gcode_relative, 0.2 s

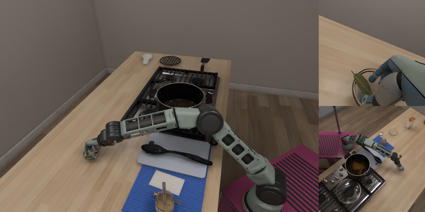R 985 -570 24, 34 6 -94, 49 -86 12, 15, tips 12 20 104, 13 60 105, 5 37 62, -8 34 56, -18 33 50. Camera 984 215 823, -36 -72 -59, -89 46 -3

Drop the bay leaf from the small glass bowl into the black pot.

G91 G1 X0.0 Y-0.1 Z0.0 A0.0 B0.0 C0.0 S10.4
M100 (index) 0.0 -1.6 0.0
